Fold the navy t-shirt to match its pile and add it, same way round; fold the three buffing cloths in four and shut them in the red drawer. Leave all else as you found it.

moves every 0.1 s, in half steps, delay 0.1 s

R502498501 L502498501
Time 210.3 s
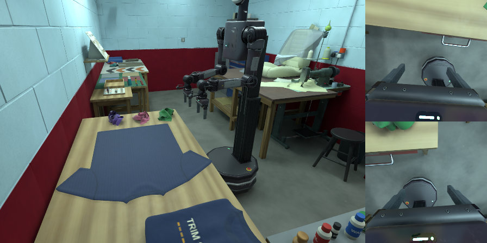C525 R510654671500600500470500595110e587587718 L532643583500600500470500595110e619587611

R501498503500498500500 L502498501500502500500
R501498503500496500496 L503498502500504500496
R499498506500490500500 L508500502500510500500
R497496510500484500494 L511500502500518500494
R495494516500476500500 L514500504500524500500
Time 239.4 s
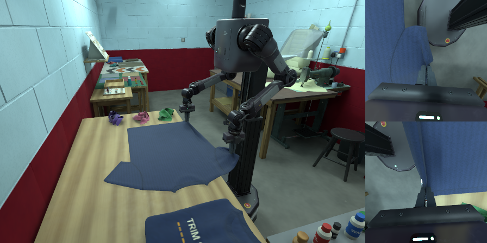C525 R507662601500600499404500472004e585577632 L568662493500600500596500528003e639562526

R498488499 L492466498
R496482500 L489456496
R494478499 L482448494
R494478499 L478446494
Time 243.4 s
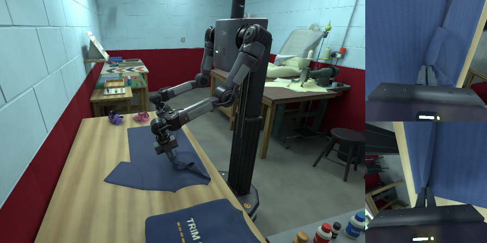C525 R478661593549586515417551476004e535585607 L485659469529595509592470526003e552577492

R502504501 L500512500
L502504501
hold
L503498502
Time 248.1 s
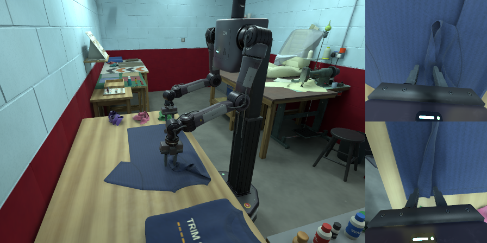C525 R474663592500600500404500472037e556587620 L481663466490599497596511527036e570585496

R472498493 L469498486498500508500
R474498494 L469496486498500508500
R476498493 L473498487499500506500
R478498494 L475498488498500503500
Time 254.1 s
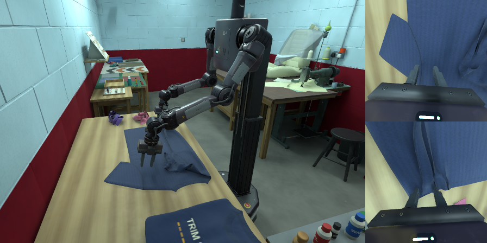C525 R459662588483598495405482473037e550587622 L454654454477597493593524527036e548574488

R509502501
R514502504
R518500506
R520500505
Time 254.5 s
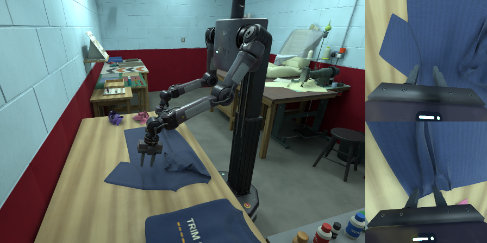C525 R460663588483598495405482473037e551587623 L454654454477597493593524527036e548574488

R522502506
R522502506
R525502505
R525502505
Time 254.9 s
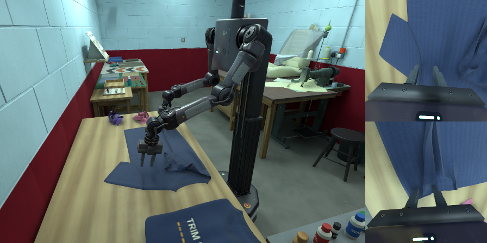C525 R465663589483598495405482473037e555586624 L454654454477597493593524526036e548574488

R524502507
R522504506
R523504504
R525504505
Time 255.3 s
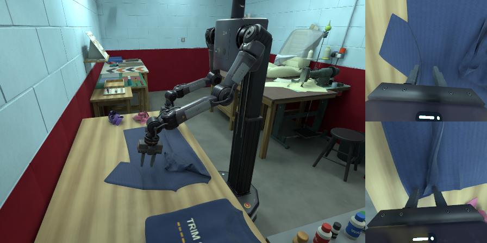C525 R469664590483598495405482473036e559586626 L454654454477597493593524527036e548574488

R526506506
R525506505
R526506506
R526506506
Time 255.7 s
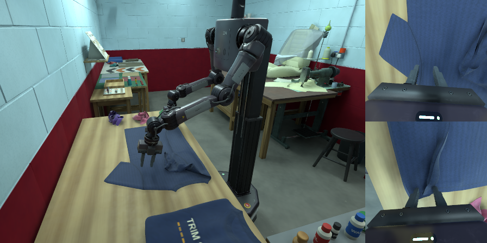C525 R474664591483598495405482473036e563585628 L454654453477597493593524527036e548574488

R526506506
R526506506
R525508505
R520508505
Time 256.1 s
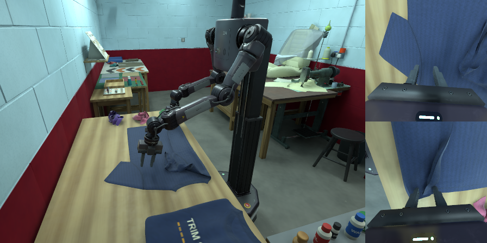C525 R479664592483598495405482473036e567584630 L454654453477597493593524527036e548574488

R516506505
R512506503
hold
R506506501
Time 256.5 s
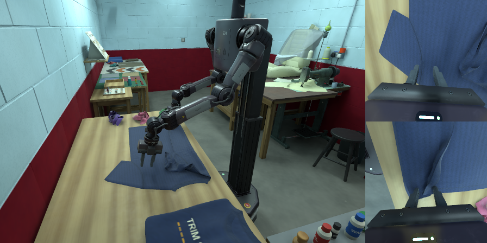C525 R481664593483598495405482473036e568583632 L454654453477597493593524527036e548574488

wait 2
R503498502 L503494499
R503490502 L504490498
R500474500 L503484495
R498460499 L502478492
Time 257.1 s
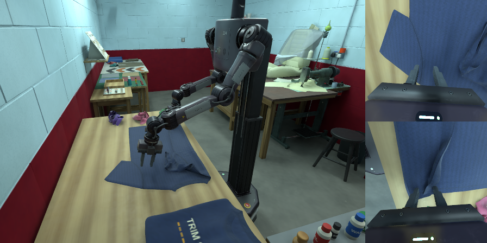C525 R481663593483598495405483473037e569583632 L454653453477597493593524526036e549575488

R495450497 L503472488
R490444497501498498496 L505468484500500500497
R485444494502496497500 L506464482
R482446492500496496500 L503464483
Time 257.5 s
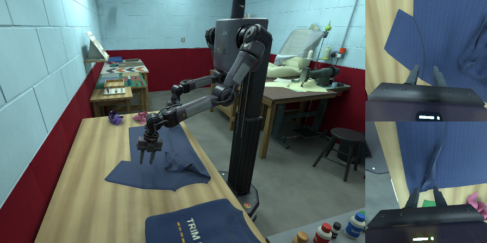C525 R480653592484599495405483472037e571583628 L454648451477597492593524526036e549575487

R477446489500496496500 L503464483
R474448485503494495500 L503462483
R471448483503494495500 L503462483
R467450481500494496500 L502464485
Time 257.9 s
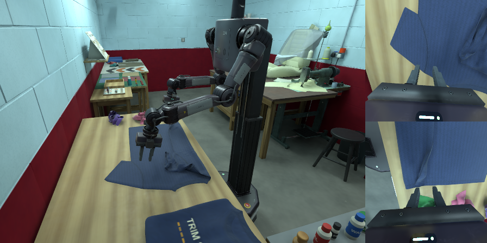C525 R474641590487599496406487469033e567586618 L455640447477597492593524527033e550575486

R462452478500496496500 L505464484501498498500
R457454475503496495500 L505462484502496497500
R452456474503494495500 L505462484504494493500
R448458470502494497500 L505464484504492489500
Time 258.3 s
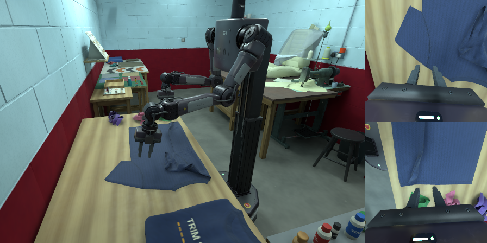C525 R466630585491600497407491465033e556587608 L455632443479597493593522528033e549574485

R445460468502496497500 L506464485504490489500
R441464466503496495500 L508462486504490489500
R438466464500496496500 L506462485504492489500
R433468463500496496500 L506464485504492489500
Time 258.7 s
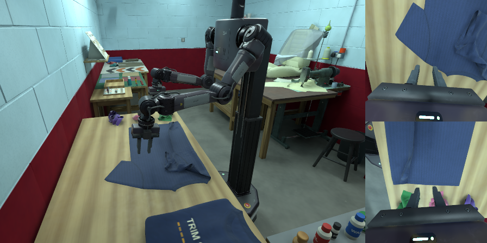C525 R453622577495600498408495461033e540585601 L456624439487599495593514535033e544570482

R431472459502494497500 L508464486504492489500
R431476459502494497500 L507464488503492490500
R440482465 L506468490504492493500
R450486471501498498500 L505476491504494493500
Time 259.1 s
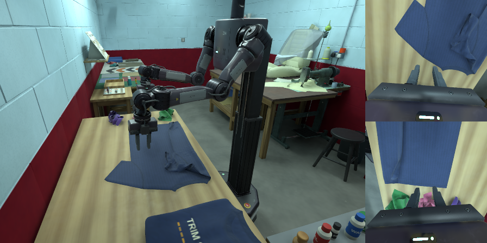C525 R438616568499600500410499457033e522579596 L457617435496600498591505541033e540565479

R467490481 L505482496501496494500
R480494491500498500500 L505488499
R492498498 L506494501
L503496502500500500500
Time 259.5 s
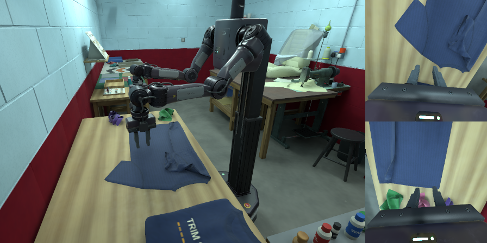C525 R429614563501600500410501456033e512573595 L457613434500600500590500544033e538562478

hold
hold
hold
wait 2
R503500502
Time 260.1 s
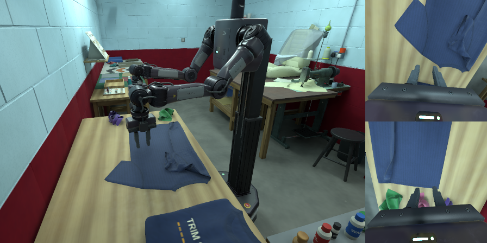C525 R429614563500600500410500456033e512573595 L457613434500600500590500544033e538562477

hold
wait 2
B503501497
B510504490
B520508480
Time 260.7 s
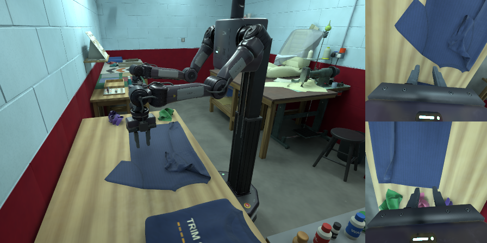C525 R429614563500600500410500456033e511573595 L457613434500600500590500544033e537562477

B529512471
B535514465
B537515464
B534514466
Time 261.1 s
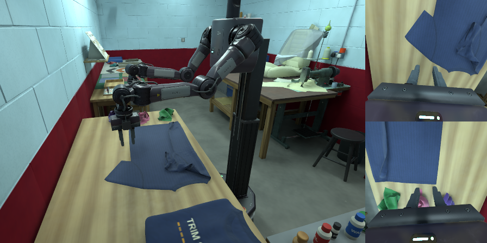C525 R419614568500600500407500463033e504572593 L437613437500600500593500536033e520561474

B528511472
B519507480
B508503491
hold
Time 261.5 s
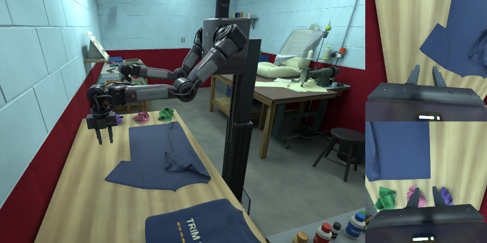C525 R409615574501600500404501472033e497573591 L415613441500600500596500528033e502562472

hold
hold
hold
hold
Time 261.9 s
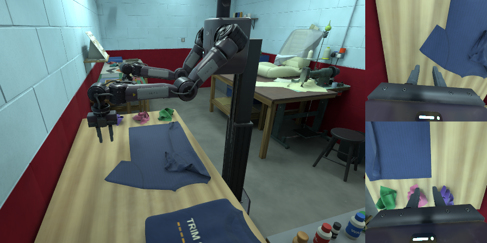C525 R410614575500600500404500472033e497573591 L416612443499600500596501528033e502562472

hold
hold
hold
hold
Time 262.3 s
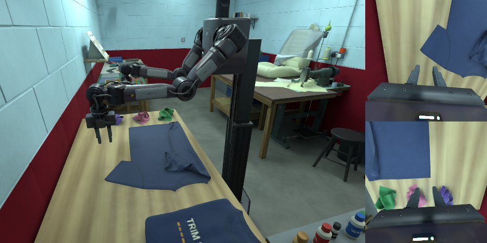C525 R409614574500600500404500472033e497573591 L415613442500600500596500528033e502562472

hold
hold
hold
hold
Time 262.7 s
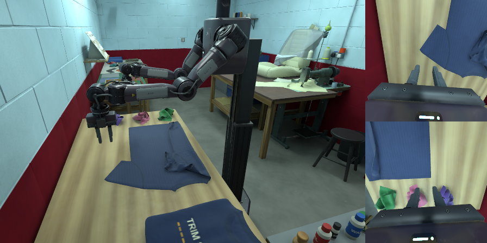C525 R409614574500600500404500472033e497573591 L415613442500600500596500528033e502562472

L504498501
R504500501
L504500501
R503502503
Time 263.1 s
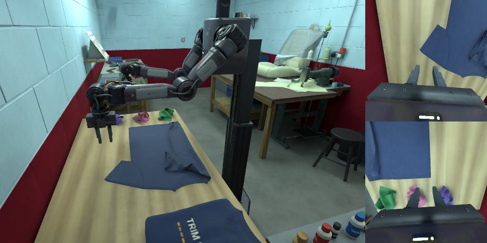C525 R409614574500600500404500472033e497573591 L415613442500600500596500528033e502562472

L504500501
R502502501e491500501 L503500503e494498498
R502502501e491502501 L503500503e493500497
L503500503e493498497
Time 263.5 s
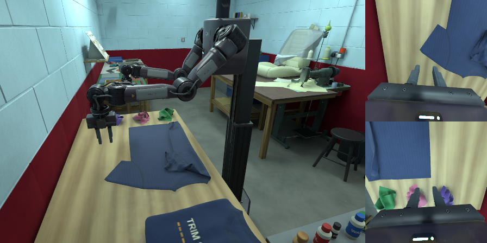C525 R409615574500600500404500472033e497573591 L415614442500600500596500528033e502562471

R502500501 L504500501e493494497
R504502501 L504502501e493494497
R504504501 L504502501e493496497
R503504503 L503502503e493496497
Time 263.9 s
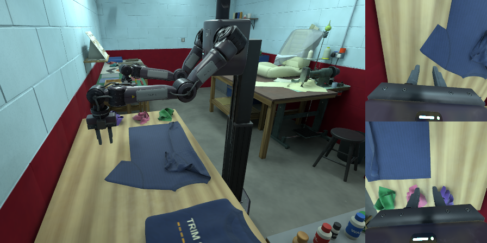C525 R409616574500600500404500472033e497574591 L415615442500600500596500528033e502563471

R501504503 L503502503e493496497
R502504501 L504502501e493498497
R504504501 L504504501e494498498
R504504501 L504504501e494498498
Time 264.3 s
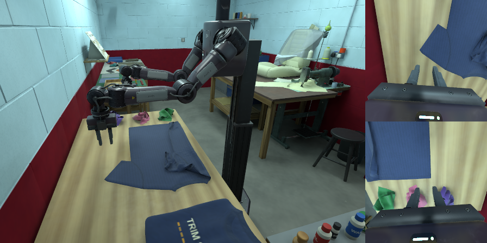C525 R409617574500600500404500472033e496575591 L415616442500600500596500528033e502564471

R504504501 L503504503e493498497
R504504501 L503504503e493498497
R502504501 L502504501e493498497
R502506501 L504504501e493498497
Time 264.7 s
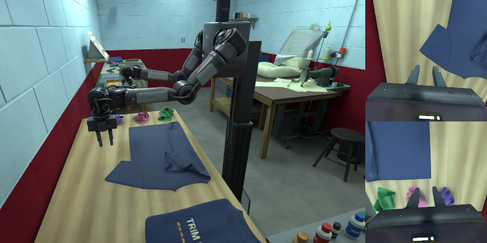C525 R409618574500600500404500472033e497577591 L415617442500600500596500528033e502566471

R501506503 L503504503e494498498
R503506503 L503504503e494498498
R504506501 L503506503e493500497
R504506501 L504506501e493500497
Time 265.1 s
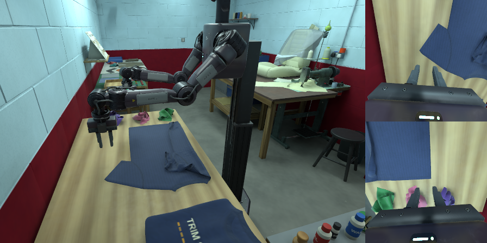C525 R409620575500600500404500472033e497578591 L415619442500600500596500528033e502567471

R502506501 L504506501e493500497
R502506501 L504506501e494500498
R502508501 L504506501e493500497
R503508503 L503506503e493500497
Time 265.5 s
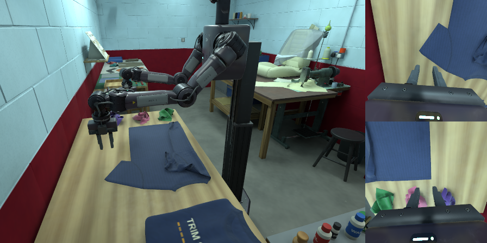C525 R409622574500600500404500472033e497580591 L415621442500600500596500528033e502569471

R503508503 L503506503e493502497
R504508501 L504506501e492502499
R502506501 L502506501e492500499
R502508501 L503508503e493500497
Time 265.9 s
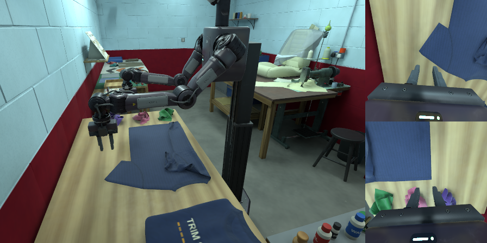C525 R409624574500600500404500472033e497582591 L415623442500600500596500528033e502571471

R502508501 L503508503e493502497
R504508501 L504508501e493502497
R504508501 L504506501e493502497
R504510501 L504506501e493502497
